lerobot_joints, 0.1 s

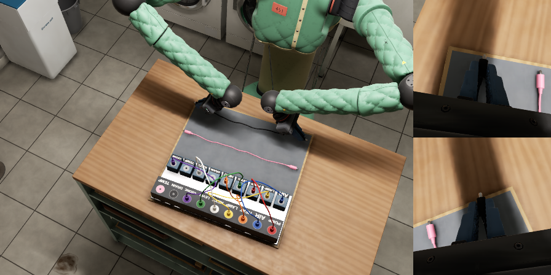R joints 113 32 -130 124 94 -99 4, 581 -230 76, -12 -66 -74, -99 17 0, 12. L joints 108 30 -127 127 86 -102 2, 572 199 61, 4 68 -74, 100 -4 2, 12. Torso joints 661. Base. Camera 1513 184 1541, -47 -19 -86, -37 93 -1
{"right_j1.pos": 112.6, "right_j2.pos": 32.0, "right_j3.pos": -130.4, "right_j4.pos": 123.9, "right_j5.pos": 94.3, "right_j6.pos": -98.7, "right_j7.pos": 3.9, "right_grip.pos": 11, "left_j1.pos": 108.3, "left_j2.pos": 29.9, "left_j3.pos": -126.7, "left_j4.pos": 127.1, "left_j5.pos": 85.6, "left_j6.pos": -101.6, "left_j7.pos": 1.8, "left_grip.pos": 11, "t1.pos": 660.7, "forward.pos": 0.0, "left.pos": 0.0, "turn_left.pos": 0.0}

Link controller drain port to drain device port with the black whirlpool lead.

{"right_j1.pos": 116.7, "right_j2.pos": 36.3, "right_j3.pos": -127.1, "right_j4.pos": 124.6, "right_j5.pos": 96.6, "right_j6.pos": -97.5, "right_j7.pos": -1.1, "right_grip.pos": 0, "left_j1.pos": 110.2, "left_j2.pos": 31.9, "left_j3.pos": -122.9, "left_j4.pos": 127.6, "left_j5.pos": 87.8, "left_j6.pos": -99.7, "left_j7.pos": 5.1, "left_grip.pos": 0, "t1.pos": 660.7, "forward.pos": -0.1, "left.pos": 0.1, "turn_left.pos": 0.0}
